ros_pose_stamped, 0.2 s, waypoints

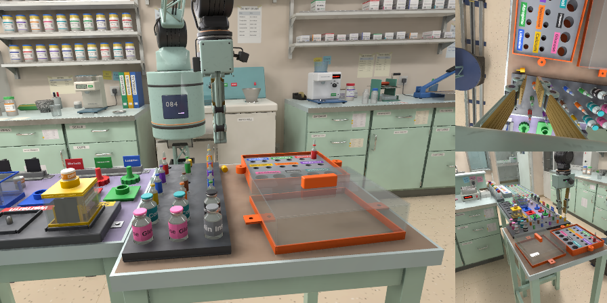R 797 180 128, 0 1 -100, 100 -1 0, 27. Base. Camera 1572 137 306, -96 8 -29, 9 100 -3
pose: {position: {x: 0.7967, y: 0.1803, z: 0.1285}, orientation: {x: -0.710, y: -0.704, z: -0.004, w: 0.005}}
gripper: {position: 0.0270}
base: {forward: 0.0000, left: 0.0000, turn_left: 0.000}

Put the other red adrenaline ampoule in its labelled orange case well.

pose: {position: {x: 0.8038, y: 0.1232, z: 0.1269}, orientation: {x: -0.711, y: -0.703, z: 0.001, w: 0.001}}
base: {forward: 0.0000, left: -0.0003, turn_left: 0.000}
